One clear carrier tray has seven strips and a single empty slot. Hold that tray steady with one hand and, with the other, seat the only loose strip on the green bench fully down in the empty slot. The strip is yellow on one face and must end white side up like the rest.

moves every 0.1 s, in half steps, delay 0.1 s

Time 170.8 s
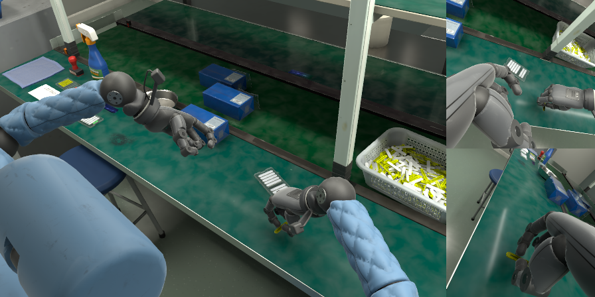C539 R514691412486599504445489583000t517535607i525554609m506545565r487542558e548652316 L475644426555554437462449423028t517485608i527423609m506456575r487460567e363628427

R496466499507512535500 L517522494483490492500
R494466499508512533500 L515520494483490492500
R494468499510512534500 L515520494483490492500
R492470501509510536500 L517520492483490492500
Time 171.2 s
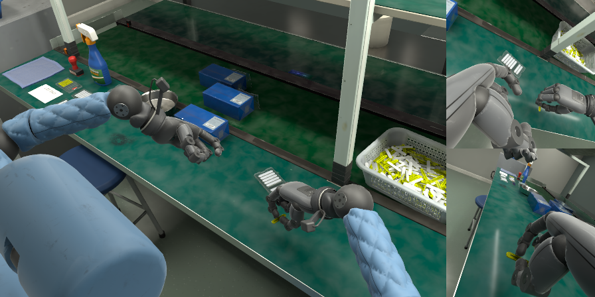C539 R513685413462592511458472586000t517535607i525554609m506545565r487542558e549657312 L479649425563542434463441428028t517485608i527423609m506456575r487460567e362631427

R492470499507510535500 L517520492483492492500
R492470499507512535500 L517518490483492492500
R490470501509512536500e496530485 L519518491483490492500
R488472500510512534500e493530489 L519516491483490492500
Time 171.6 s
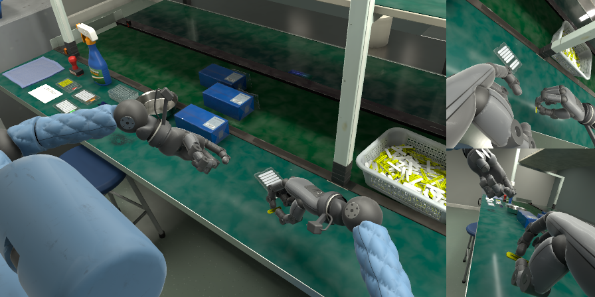C539 R511678414441578521475457587000t517535607i525554609m506545565r487542558e549664308 L483653424570529434464434434028t517485608i527423609m506456575r487460567e363634427

R490472501508512533500 L520514489483490492500
R488470500507512535500 L520512487485490492500
R486472500509512536500 L522512487485492492500
R486472500510510534500 L522512487483492492500
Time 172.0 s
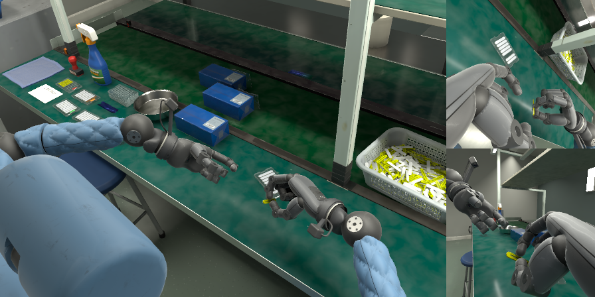C539 R508671415425558531496448585000t517535607i525554609m506545565r487542558e547671304 L487657422576516437465428440028t517485608i527423609m506456575r487460567e364637428

R488472500510510534500 L522508487483490492500
R488470500509512536500 L522506485483490492500
R488472500507512535500 L522502483483490492500
R486472500508510531500 L523500481483490492500e522506505
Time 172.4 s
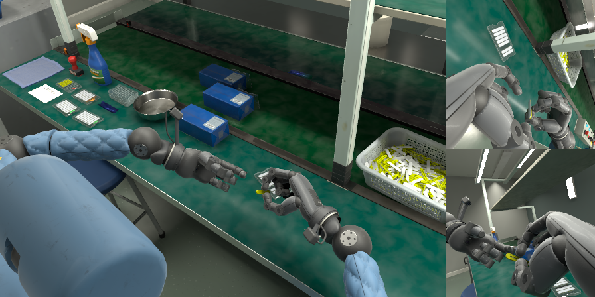C539 R505665416416535542517444581000t517535607i525554609m506545565r487542558e542680302 L493659420581502441464423447028t517485608i527423609m506456575r487460567e367640428

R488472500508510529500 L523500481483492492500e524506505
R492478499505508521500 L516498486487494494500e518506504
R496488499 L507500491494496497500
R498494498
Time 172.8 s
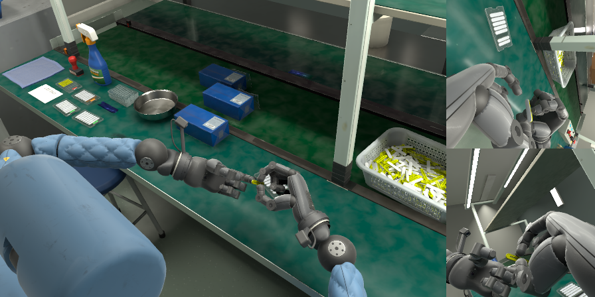C539 R502659417414514549534446577000t517535607i525554609m506545565r487542558e537686301 L497659417584491446462419455028t517485608i527423609m506456575r487460567e370641429

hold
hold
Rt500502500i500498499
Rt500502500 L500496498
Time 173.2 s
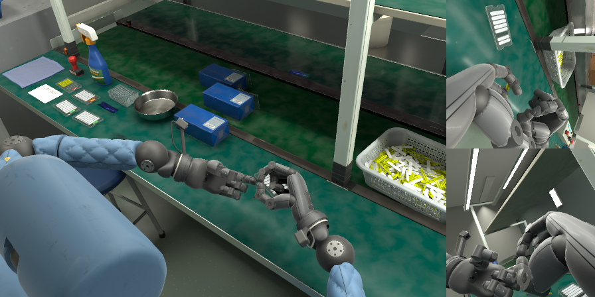C539 R502659417414514549535446577000t518538606i524551607m506545565r487542558e537686301 L498659417584490447462419455028t517485608i527423609m506456575r487460567e370641429

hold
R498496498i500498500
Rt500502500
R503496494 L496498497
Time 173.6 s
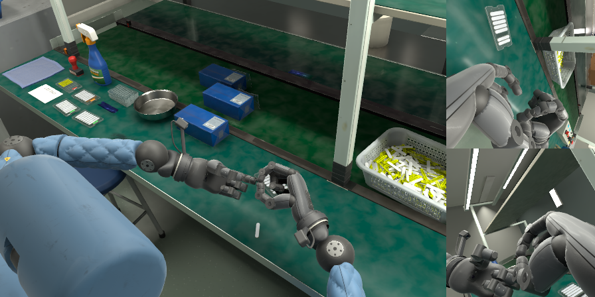C539 R502659417414514549535446577000t518538606i524550608m506545565r487542558e537686301 L498659417584490447462419455028t517485608i527423609m506456575r487460567e370641429

R512496489t500498500i500503500m500499503r500499502 L487498504
R524494483t500493501i501510501m500499507r500499505 L476500513
R540490475t500491501i501513501m500499508r500499505 L463502521
R546488470m500500506r500500506 L454502526
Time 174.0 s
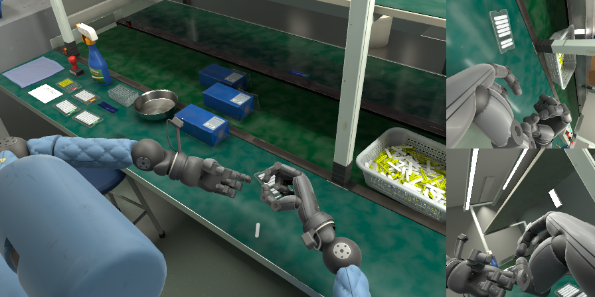C539 R506658414414514549535446577000t518535607i525556608m506544570r487541561e538686300 L494660419584490447462419455028t517485608i527423609m506456575r487460567e367641428

R544488470m500500504r500499504 L454502526
R535490477 L463502519
R520494487m500500501 L481500509
hold
